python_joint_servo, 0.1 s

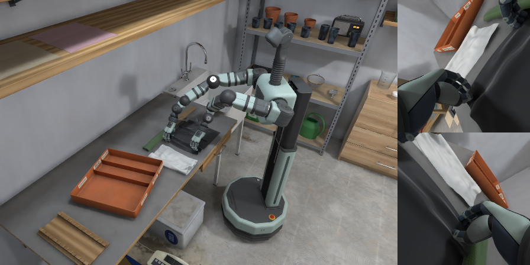R joints 87 9 52 43 18 -25 -82, 660 -62 863, 1 1 -100, 61 79 1, 22, tips 13 22 104, 17 57 105, 3 57 105, -10 57 102. L joints 107 -14 43 86 70 3 52, 507 60 887, -1 2 -100, -71 -70 -1, 6, tips 10 -32 105, 21 -52 104, 3 -50 105, -11 -51 102. Torso joints 783. Base. Camera 669 1354 2039, -11 -78 -62, -99 11 3
right.servo_j([1.513, 0.152, 0.907, 0.747, 0.307, -0.437, -1.431])
right.gripper.move(0.022)
right.move_thumb(0.013, 0.022, 0.104)
right.move_index(0.017, 0.057, 0.105)
right.move_middle(0.003, 0.057, 0.105)
right.move_ring(-0.010, 0.057, 0.102)
left.servo_j([1.860, -0.248, 0.743, 1.500, 1.227, 0.048, 0.902])
left.gripper.move(0.006)
left.move_thumb(0.010, -0.032, 0.105)
left.move_index(0.021, -0.052, 0.104)
left.move_middle(0.003, -0.050, 0.105)
left.move_ring(-0.011, -0.051, 0.102)
torso.move(0.783)
base.move(0.000, 0.000, 0.000)

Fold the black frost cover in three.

right.servo_j([1.511, 0.149, 0.906, 0.741, 0.307, -0.439, -1.432])
right.move_index(0.017, 0.057, 0.106)
left.servo_j([1.859, -0.259, 0.745, 1.498, 1.235, 0.048, 0.910])
left.gripper.move(0.015)
left.move_thumb(0.010, -0.025, 0.106)
left.move_index(0.021, -0.053, 0.105)
left.move_middle(0.003, -0.052, 0.105)
left.move_ring(-0.010, -0.052, 0.102)
